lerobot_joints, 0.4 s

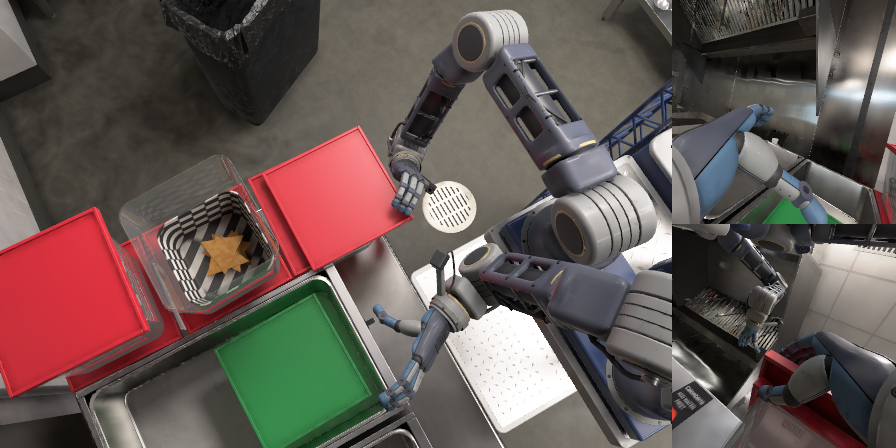R joints 96 88 25 105 -137 -105 -8, 430 -335 157, 79 61 9, -24 16 96, 44, tips 12 12 104, 18 68 105, 4 68 105, -10 68 102. L joints -38 30 19 132 65 -93 40, 619 -127 363, 91 -33 -26, -41 -82 -41, 81, tips 13 31 89, 18 -110 89, 3 -110 91, -11 -112 88. Torso joints 739. Camera 678 -129 1234, -12 -22 -97, -88 47 0
{"right_j1.pos": 96.2, "right_j2.pos": 87.6, "right_j3.pos": 25.0, "right_j4.pos": 105.0, "right_j5.pos": -136.5, "right_j6.pos": -105.3, "right_j7.pos": -8.0, "right_grip.pos": 54, "right_thumb_x.pos": 12.4, "right_thumb_y.pos": 11.6, "right_thumb_z.pos": 104.3, "right_index_x.pos": 17.6, "right_index_y.pos": 67.8, "right_index_z.pos": 105.0, "right_middle_x.pos": 3.5, "right_middle_y.pos": 67.9, "right_middle_z.pos": 105.2, "right_ring_x.pos": -10.5, "right_ring_y.pos": 68.0, "right_ring_z.pos": 101.6, "left_j1.pos": -37.7, "left_j2.pos": 30.5, "left_j3.pos": 19.1, "left_j4.pos": 132.1, "left_j5.pos": 64.9, "left_j6.pos": -93.4, "left_j7.pos": 40.4, "left_grip.pos": 100, "left_thumb_x.pos": 13.3, "left_thumb_y.pos": 31.5, "left_thumb_z.pos": 88.7, "left_index_x.pos": 17.8, "left_index_y.pos": -110.3, "left_index_z.pos": 89.5, "left_middle_x.pos": 3.4, "left_middle_y.pos": -110.3, "left_middle_z.pos": 90.6, "left_ring_x.pos": -10.5, "left_ring_y.pos": -111.6, "left_ring_z.pos": 87.6, "t1.pos": 739.3}

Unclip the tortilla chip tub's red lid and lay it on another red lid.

{"right_j1.pos": 97.5, "right_j2.pos": 87.8, "right_j3.pos": 23.6, "right_j4.pos": 105.7, "right_j5.pos": -138.4, "right_j6.pos": -105.8, "right_j7.pos": -9.0, "right_grip.pos": 67, "right_thumb_x.pos": 12.4, "right_thumb_y.pos": 6.0, "right_thumb_z.pos": 104.2, "right_index_x.pos": 17.6, "right_index_y.pos": 72.8, "right_index_z.pos": 105.0, "right_middle_x.pos": 3.6, "right_middle_y.pos": 72.8, "right_middle_z.pos": 105.2, "right_ring_x.pos": -10.5, "right_ring_y.pos": 72.5, "right_ring_z.pos": 101.7, "left_j1.pos": -37.7, "left_j2.pos": 30.5, "left_j3.pos": 19.0, "left_j4.pos": 132.1, "left_j5.pos": 64.9, "left_j6.pos": -93.4, "left_j7.pos": 40.4, "left_grip.pos": 100, "left_thumb_x.pos": 13.2, "left_thumb_y.pos": 31.6, "left_thumb_z.pos": 88.5, "left_index_x.pos": 17.7, "left_index_y.pos": -110.2, "left_index_z.pos": 89.5, "left_middle_x.pos": 3.5, "left_middle_y.pos": -110.3, "left_middle_z.pos": 90.5, "left_ring_x.pos": -10.4, "left_ring_y.pos": -112.3, "left_ring_z.pos": 87.2, "t1.pos": 739.3}
